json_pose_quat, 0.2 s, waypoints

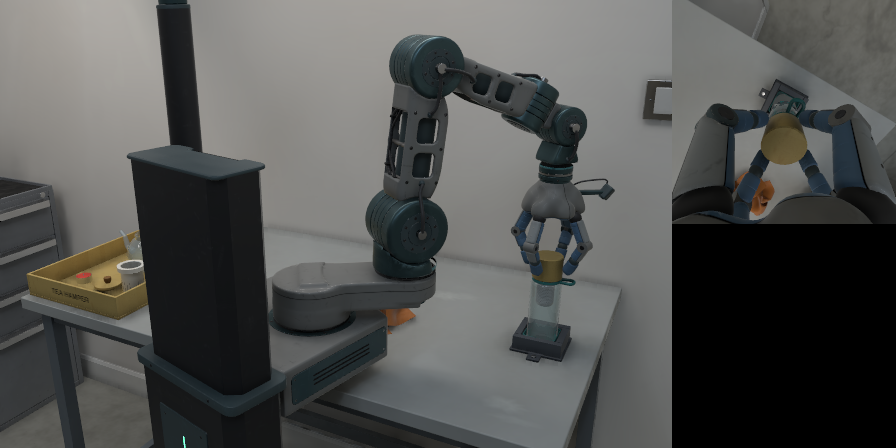R 445 -254 181, 0 0 -100, -100 6 0, 61, tips 0 -40 157, 40 0 158, 0 40 158, -40 0 157. Base. Camera -680 -766 650, 69 65 -31, 68 -73 -2
{"arm": {"position": [0.445, -0.254, 0.181], "rotation": [0.000, 0.687, -0.727, 0.002], "gripper": 0.061, "thumb": [0.000, -0.040, 0.157], "index": [0.040, 0.000, 0.158], "middle": [0.000, 0.040, 0.158], "ring": [-0.040, 0.000, 0.157]}, "base": [0.000, 0.000, 0.000]}

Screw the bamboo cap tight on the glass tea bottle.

{"arm": {"position": [0.445, -0.254, 0.192], "rotation": [0.000, 0.687, -0.726, 0.002], "gripper": 0.087, "thumb": [0.000, -0.054, 0.157], "index": [0.054, 0.000, 0.158], "middle": [0.000, 0.054, 0.158], "ring": [-0.054, 0.000, 0.158]}, "base": [0.000, 0.000, -0.001]}
